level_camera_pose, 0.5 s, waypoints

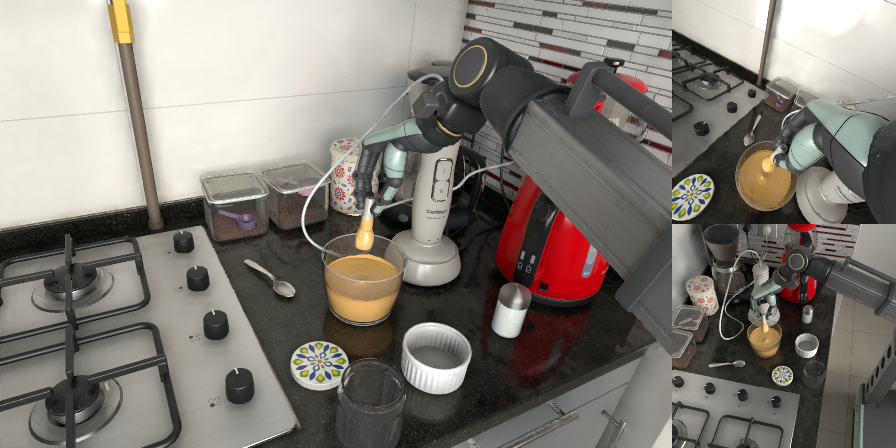R 63 309 595, -21 97 -15, -56 0 83, 6, tips 15 34 124, 25 56 125, 6 54 125, -10 43 56. Camera 493, 2 50 86, 100 -4 0
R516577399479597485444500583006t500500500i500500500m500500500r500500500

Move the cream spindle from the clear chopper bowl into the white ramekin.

R527582374516598512444499583000t502510497i498493497m500497498
